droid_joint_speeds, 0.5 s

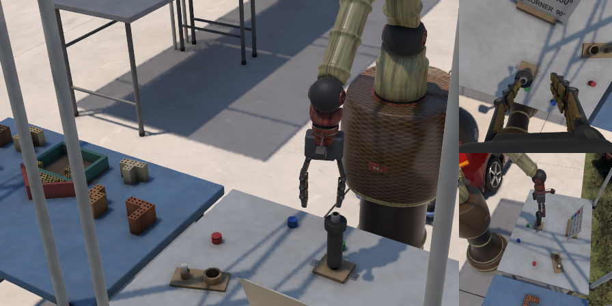R joints -1 22 24 87 1 42 160, 664 14 1034, 9 1 -100, 33 -94 2, 71. Torso joints 299. Camera 2031 598 2070, -73 -45 -52, -50 86 -5

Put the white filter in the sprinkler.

[0.39, 0.12, 0.05, -0.14, 0.33, -0.37, -0.49, 0.73, 0.000]
